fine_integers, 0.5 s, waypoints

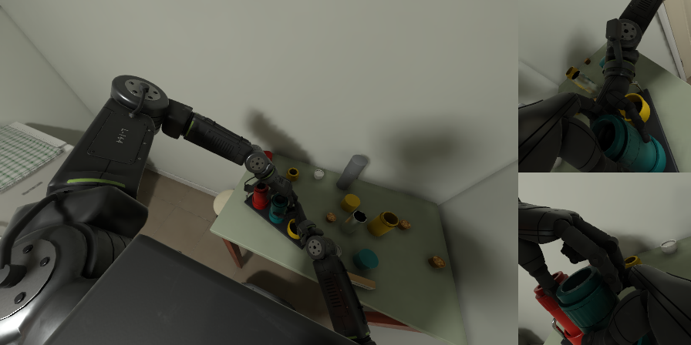R 432 79 90, 6 94 -35, 100 -7 0, 51, tips 13 6 104, 20 69 105, 6 71 105, -9 36 47, -18 35 43. L 433 80 131, 0 0 -100, -9 100 0, 67, tips 13 1 105, 20 -79 105, 5 -79 106, -9 -33 55, -18 -33 50. Base. Head 23 52. Camera 123 31 679, 57 24 -78, 39 -92 0
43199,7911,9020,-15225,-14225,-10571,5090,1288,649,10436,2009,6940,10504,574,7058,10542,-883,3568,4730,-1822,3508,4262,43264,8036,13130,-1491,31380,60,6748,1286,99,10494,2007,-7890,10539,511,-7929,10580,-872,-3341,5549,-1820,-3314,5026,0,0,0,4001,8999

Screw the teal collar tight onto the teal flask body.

43201,7827,9040,-15217,-14223,-10583,3603,1461,3815,9826,1835,5259,10230,527,5606,10233,-902,3592,4726,-1790,3510,4256,43069,7860,13167,-6674,30746,76,6717,1269,93,10496,2010,-7873,10541,509,-7910,10580,-828,-3345,5517,-1802,-3312,4954,-2,-2,1,3999,8998
